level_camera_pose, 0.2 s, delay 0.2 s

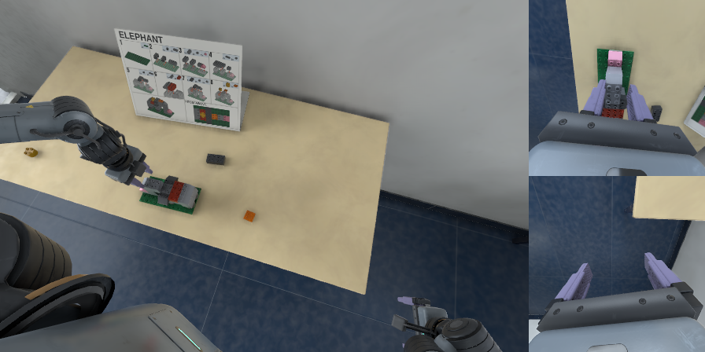R 365 727 -119, 0 100 0, 7 0 100, 94. L -370 709 271, 0 100 0, 34 0 94, 39. Base. Camera 838, 0 93 36, 100 0 0
R591682220500600500507500600094 L408677318500600500534500594039 B500500500

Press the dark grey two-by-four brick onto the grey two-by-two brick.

L423676327500600500568500573072
